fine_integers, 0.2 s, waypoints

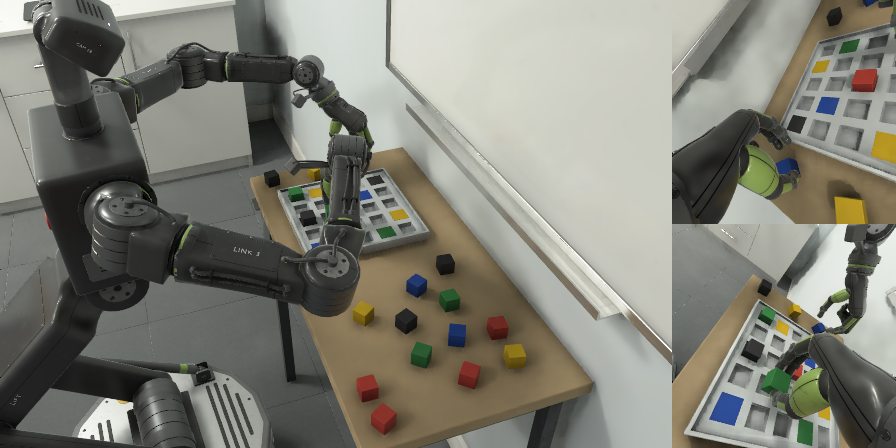R 464 -23 842, 0 -1 -100, 23 97 -1, 25, tips 15 28 124, 24 68 125, 6 68 125, -10 43 56, -22 42 51. L 599 188 826, 0 -1 -100, -70 72 -1, 36, tips 15 -22 124, 24 -72 125, 7 -73 125, -10 -40 66, -21 -39 59. Base. Camera 45 -1077 1669, 30 74 -61, 92 -40 -3
46423,-2333,84232,-3664,-31162,138,2470,1518,2836,12393,2378,6797,12531,584,6815,12494,-1014,4341,5575,-2216,4218,5077,59868,18820,82611,11815,-29048,206,3600,1467,-2172,12380,2365,-7244,12509,662,-7298,12473,-972,-4049,6598,-2148,-3908,5932,0,0,0

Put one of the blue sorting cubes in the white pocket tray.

47300,1655,83614,-2169,-31372,7,978,1663,4751,11790,2267,5771,12281,546,5873,12178,-1026,4365,5562,-2179,4219,5069,61616,20298,82056,10696,-29578,138,3628,1484,-2213,12379,2363,-7250,12506,659,-7305,12469,-973,-4052,6613,-2121,-3918,5859,-26,-21,-3
